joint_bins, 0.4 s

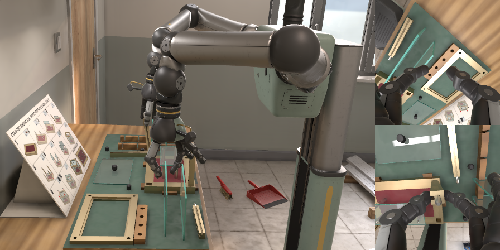R joints 110 36 -113 112 -67 4 -104, 525 -140 177, 14 9 -99, -2 -100 -9, 12, tips 0 -16 144, 23 78 145, 0 13 147, -23 87 141. L joints 128 65 -127 114 -82 13 -11, 458 385 218, 0 -1 -100, 82 57 0, 26, tips 0 23 145, 23 -102 129, 0 -21 146, -23 -99 132. Torso joints 792. Base. Camera 479 1323 656, -7 -95 -32, -100 6 5

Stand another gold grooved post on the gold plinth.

131 118 128 139 121 113 145 0 128 128 128 128 128 128 128 128 128 128 128 128 128 128 128 128 128 128 128 52 128 128 128 128 128 128 128 128 128 128 128 128 128 128 128 128
